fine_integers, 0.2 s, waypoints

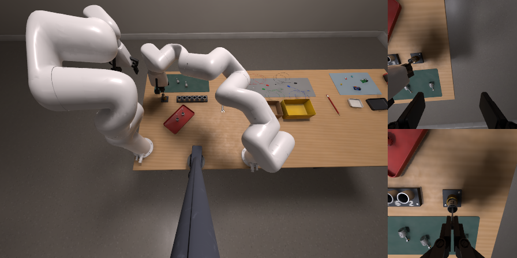R 441 258 97, 0 0 -100, -10 100 0, 4. L 443 419 230, 0 0 -100, 0 100 0, 89. Camera -103 5 783, 37 3 -93, 8 -100 0
44131,25751,9672,-1502,31379,-11,402,44334,41933,23027,7,-31414,-4,8898

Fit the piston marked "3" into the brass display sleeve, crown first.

44177,25751,9024,-1402,31349,20,0,44332,41934,23031,7,-31414,-5,8900
